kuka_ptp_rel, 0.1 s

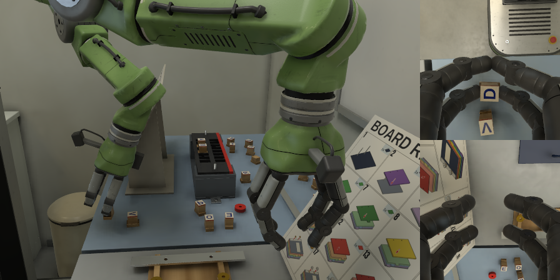R joints 33 35 31 24 145 108 -68, 557 -515 167, 0 -1 -100, -100 0 0, 28, tips 18 -22 146, 18 22 146, -18 22 146, -18 -22 146. L joints -58 26 21 28 52 -107 -4, 255 -232 52, -37 2 -93, 6 100 0, 0, tips 18 7 143, 18 -5 142, -18 -15 146, -18 15 145. Torso joints 830. Base. Camera 405 -883 434, 11 93 -36, 99 -11 2

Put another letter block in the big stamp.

R: PTP_REL {A1 0.02, A2 0.21, A3 -0.23, A4 -0.09, A5 0.07, A6 -0.12, A7 0.04}
R: GRIP(28.0)
L: PTP_REL {A1 -0.35, A2 -0.80, A3 1.65, A4 1.72, A5 -2.91, A6 0.26, A7 1.70}
L: GRIP(14.2)
